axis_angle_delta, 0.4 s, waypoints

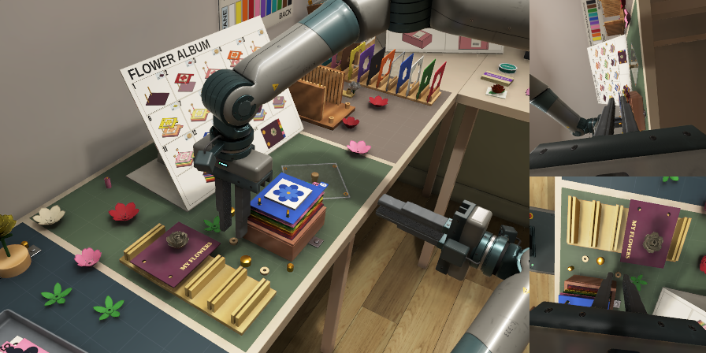R 648 25 42, 0 0 -100, 100 2 0, 24. L 431 -143 80, 100 -7 0, 0 0 -100, 13. Base. Camera 252 536 631, 44 -68 -59, -83 -56 2

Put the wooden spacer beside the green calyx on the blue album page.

right position: 0.1 -0.2 -2.9
left position: 0.0 0.0 0.0
base: 0.0 0.0 0.0
